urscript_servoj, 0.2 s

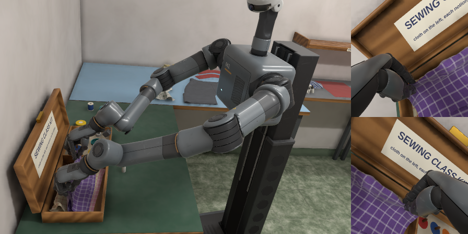R joints 56 21 -65 68 19 -63 79, 720 -16 884, 12 5 -99, 98 -17 11, 0, tips 15 43 123, 24 52 126, 6 57 122, -14 43 56. L joints 73 48 -97 73 52 -25 63, 752 173 884, 9 -7 -99, -98 17 -11, 0, tips 17 -41 123, 24 -55 125, 6 -51 124, -14 -42 56. Torso joints 685. Camera 715 984 1625, -31 -82 -48, -95 29 12
servoj([0.9859, 0.3729, -1.1396, 1.1949, 0.3305, -1.1051, 1.3862]) # right
rq_move(255) # right
set_thumb([0.015, 0.043, 0.123]) # right
set_index([0.024, 0.052, 0.126]) # right
set_middle([0.006, 0.057, 0.122]) # right
set_ring([-0.014, 0.043, 0.056]) # right
servoj([1.2734, 0.8395, -1.6940, 1.2721, 0.9017, -0.4346, 1.1010]) # left
rq_move(255) # left
set_thumb([0.017, -0.041, 0.123]) # left
set_index([0.024, -0.055, 0.125]) # left
set_middle([0.006, -0.051, 0.124]) # left
set_ring([-0.014, -0.042, 0.056]) # left
set_torso([0.685])

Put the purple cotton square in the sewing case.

servoj([0.9854, 0.3520, -1.1527, 1.1400, 0.3051, -1.0622, 1.3985]) # right
set_thumb([0.020, 0.062, 0.115]) # right
set_index([0.023, 0.038, 0.120]) # right
set_middle([0.006, 0.055, 0.121]) # right
set_ring([-0.013, 0.042, 0.056]) # right
servoj([1.2407, 0.8083, -1.6755, 1.2209, 0.8366, -0.4103, 1.1296]) # left
set_thumb([0.019, -0.058, 0.116]) # left
set_index([0.023, -0.044, 0.121]) # left
set_middle([0.006, -0.043, 0.120]) # left
set_ring([-0.013, -0.043, 0.056]) # left
